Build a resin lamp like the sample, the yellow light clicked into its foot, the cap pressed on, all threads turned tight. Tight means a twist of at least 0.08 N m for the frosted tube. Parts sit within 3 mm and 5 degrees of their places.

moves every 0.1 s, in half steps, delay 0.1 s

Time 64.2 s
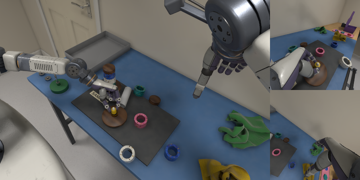C548 R548567321500600500563500578096t515488623i521606624m504606625r487607622l472604602e573551236 L487649358525574438407502464007t515469624i515439625m507455563r490458556l478458551e369611382

L504504502500500506500
L504508504500500510500
L504508504499500512500e516496509
L504510504e512496507
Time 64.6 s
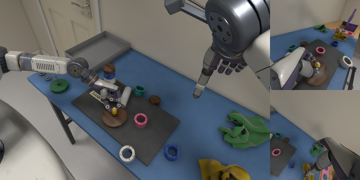C548 R548567321500600500563500578096t515488623i521606624m504606625r487607622l472604602e573551236 L487651358522575438407498464007t515469624i515439625m507455563r490458556l478458551e371611383

L502510502
L500510500
L500508500
L500510500
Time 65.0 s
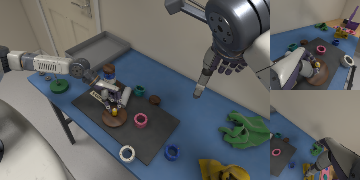C548 R548568321500600500563500578096t515488623i521606624m504606625r487607622l472604602e573551236 L487652359520576438407496464007t515469624i515439625m507455563r490458556l478458551e372611384

L500508500
L500506500
hold
hold
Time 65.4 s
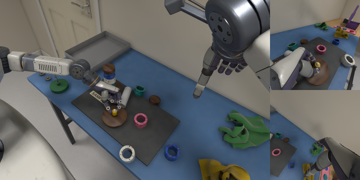C548 R548568321500600500563500578096t515488623i521606624m504606625r487607622l472604602e573551236 L487654359520576438407495464007t515469624i515439625m507455563r490458556l478458551e372612383

hold
Lt502488497i502511497
Lt500498500i500502500
Lt500502500i500498500
Lt500504500i500496500
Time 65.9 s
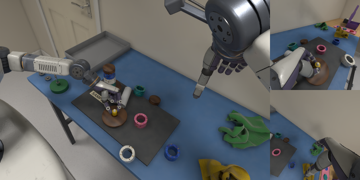C548 R548567321500600500563500578096t515488623i521606624m504606625r487607622l472604602e573551236 L487654359520576438407496464009t515471625i515438626m507455563r490458556l478458551e372612383

Lt500507499i500492499m500500502r500501501l500501501
Lt500509500i500490500m500499504r501503503l500500503
Lt500505500i500493500m500501506r500501506l500501504
Lm500500506r500501505l501502506
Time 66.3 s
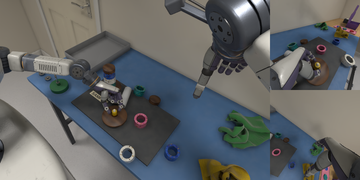C548 R548568321500600500563500578096t515488623i521606624m504606625r487607622l472604602e573551236 L487654359520576438407496464021t515478624i515429625m507455566r490460558l478458553e372612383

Lm500501505
Lm500501505r500500502l500501502
Lr500500502l500500502
Lr500500502
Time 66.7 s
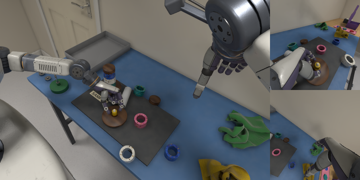C548 R548568321500600500563500578096t515488623i521606624m504606625r487607622l472604602e573551236 L487654359520576438407496464022t515479624i516428625m507456572r490460562l478460557e372612383

L500494504i499500500r500500502
L495480512502502502500r500500502
L493468518508508502500l501501501
L495462514520518505500
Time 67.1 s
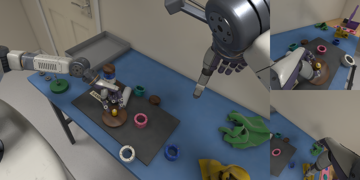C548 R548568321500600500563500578096t515488623i521606624m504606625r487607622l472604602e573551236 L487651360519576438406495465022t515479624i515428625m507456574r490460565l478460559e372611384

L500464504530530507500
L500468496538538508500
L496474494544542504500
L490482490546544502500
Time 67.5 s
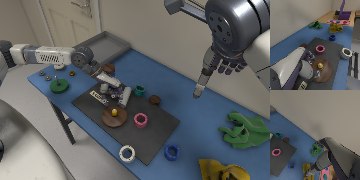C548 R548568321500600500563500578096t515488623i521606624m504606625r487607622l472604602e573551236 L486646362506587451402497482022t515479624i515428625m507456574r490460566l479461560e377608387

L487492485546544498500
L485500481546546494500
L485506483540542492500
L489510487530532493500
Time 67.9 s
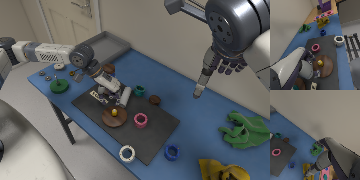C548 R548567321500600500563500578096t515488623i521606624m504606625r487607622l472604602e573551236 L483644360497599487401499517022t515479624i515428625m507456574r490460566l479461560e381606389

L492514494520520495500
L496514496512512497500
L498512498
L500506500502502498500
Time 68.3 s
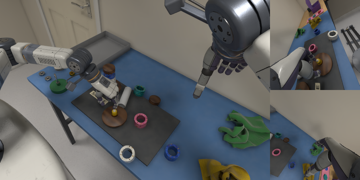C548 R548567321500600500563500578096t515488623i521606624m504606625r487607622l472604602e573551236 L481647359500600500405500530022t515479624i515428625m507456574r490460566l479461560e380606388

hold
hold
L500500498
L500508498
L502518498
